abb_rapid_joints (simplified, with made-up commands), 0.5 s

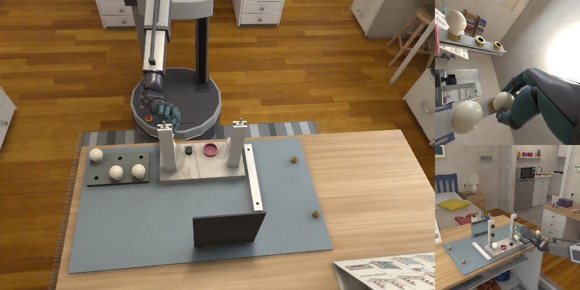R joints 3 66 151 -31 55 -16, 816 49 167, 100 -3 -2, 4 67 74, 36, tips 14 17 122, 25 67 123, 6 69 123, -8 29 69, -16 30 60. Torso joints 638. Base. Camera 1414 148 973, -56 6 -83, 4 100 5
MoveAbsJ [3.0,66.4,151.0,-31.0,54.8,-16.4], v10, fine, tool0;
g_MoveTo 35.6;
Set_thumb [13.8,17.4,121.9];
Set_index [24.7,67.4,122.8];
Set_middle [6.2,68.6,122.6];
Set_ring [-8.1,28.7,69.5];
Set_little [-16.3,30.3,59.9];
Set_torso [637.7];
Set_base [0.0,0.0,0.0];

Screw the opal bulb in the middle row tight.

MoveAbsJ [-6.4,64.2,160.9,19.2,57.7,3.0], v500, fine, tool0;
g_MoveTo 20.9;
Set_thumb [19.9,51.5,109.9];
Set_index [22.0,51.1,118.6];
Set_middle [5.5,52.0,116.3];
Set_ring [-8.0,28.0,64.5];
Set_little [-16.3,31.5,57.2];
Set_base [0.0,-0.1,0.0];
